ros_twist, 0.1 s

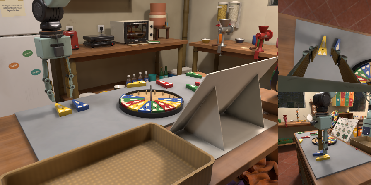R 952 327 95, -1 -1 -100, 7 -100 1, 62. Base. Camera 6 592 431, 76 -55 -34, -59 -81 -1

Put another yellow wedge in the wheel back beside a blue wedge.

twist: {linear: {x: 0.001, y: 0.002, z: -0.033}, angular: {x: 0.00, y: 0.00, z: 0.00}}
gripper: {position: 0.062}
cmd_vel: {linear: {x: 0.000, y: 0.000}, angular: {z: 0.00}}
